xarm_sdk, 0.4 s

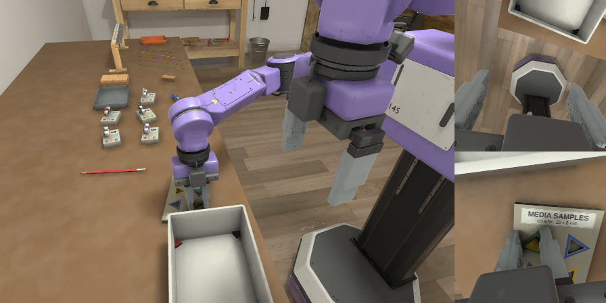R 661 -57 28, 2 14 -99, 99 -11 0, 24. L 562 168 300, 0 0 -100, 0 -100 0, 94. Camera 763 374 520, -29 -74 -61, -94 35 2
right.set_servo_cartesian([661.0, -56.8, 27.8, -180.0, -8.0, 83.6])
right.set_gripper_position(215)
left.set_servo_cartesian([562.4, 168.4, 299.5, 180.0, 0.0, 0.0])
left.set_gripper_position(850)

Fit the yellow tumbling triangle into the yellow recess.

right.set_servo_cartesian([661.3, -56.7, 31.0, -180.0, -8.0, 83.6])
right.set_gripper_position(91)
left.set_servo_cartesian([562.5, 168.2, 299.5, 180.0, 0.0, 0.0])
